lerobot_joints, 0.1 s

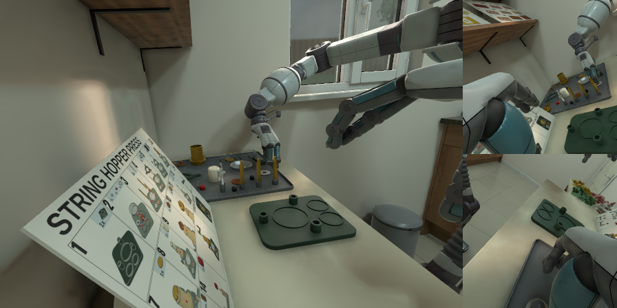R joints 105 66 -113 99 125 -54 -83, 581 -326 43, -1 0 -100, -10 99 0, 29, tips 24 24 133, 24 92 135, 9 55 93. L joints -21 110 15 133 44 2 40, 535 193 233, 26 -36 -90, -51 73 -45, 119, tips 21 14 152, 30 -130 154, 6 -130 154. Torso joints 518. Base. Camera 742 435 344, -1 -95 -30, -100 4 -7
{"right_j1.pos": 104.6, "right_j2.pos": 65.9, "right_j3.pos": -112.7, "right_j4.pos": 99.0, "right_j5.pos": 125.5, "right_j6.pos": -53.7, "right_j7.pos": -82.8, "right_grip.pos": 25, "right_thumb_x.pos": 24.4, "right_thumb_y.pos": 23.6, "right_thumb_z.pos": 132.7, "right_index_x.pos": 24.4, "right_index_y.pos": 92.2, "right_index_z.pos": 135.4, "right_middle_x.pos": 8.9, "right_middle_y.pos": 54.6, "right_middle_z.pos": 92.5, "left_j1.pos": -20.6, "left_j2.pos": 109.8, "left_j3.pos": 15.4, "left_j4.pos": 132.7, "left_j5.pos": 44.0, "left_j6.pos": 2.3, "left_j7.pos": 40.2, "left_grip.pos": 100, "left_thumb_x.pos": 21.4, "left_thumb_y.pos": 13.6, "left_thumb_z.pos": 151.9, "left_index_x.pos": 29.9, "left_index_y.pos": -129.7, "left_index_z.pos": 153.6, "left_middle_x.pos": 5.8, "left_middle_y.pos": -130.3, "left_middle_z.pos": 154.4, "t1.pos": 517.9, "forward.pos": 0.0, "left.pos": 0.0, "turn_left.pos": 0.0}

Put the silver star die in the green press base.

{"right_j1.pos": 104.9, "right_j2.pos": 65.5, "right_j3.pos": -114.1, "right_j4.pos": 98.7, "right_j5.pos": 126.1, "right_j6.pos": -52.9, "right_j7.pos": -83.6, "right_grip.pos": 25, "right_thumb_x.pos": 24.5, "right_thumb_y.pos": 23.7, "right_thumb_z.pos": 132.7, "right_index_x.pos": 24.2, "right_index_y.pos": 92.3, "right_index_z.pos": 135.5, "right_middle_x.pos": 8.9, "right_middle_y.pos": 54.6, "right_middle_z.pos": 93.3, "left_j1.pos": -20.6, "left_j2.pos": 109.8, "left_j3.pos": 15.3, "left_j4.pos": 132.8, "left_j5.pos": 44.0, "left_j6.pos": 2.3, "left_j7.pos": 40.1, "left_grip.pos": 100, "left_thumb_x.pos": 21.3, "left_thumb_y.pos": 13.5, "left_thumb_z.pos": 151.9, "left_index_x.pos": 30.0, "left_index_y.pos": -129.6, "left_index_z.pos": 153.6, "left_middle_x.pos": 5.8, "left_middle_y.pos": -130.1, "left_middle_z.pos": 154.5, "t1.pos": 518.1, "forward.pos": -0.1, "left.pos": -0.1, "turn_left.pos": 0.0}
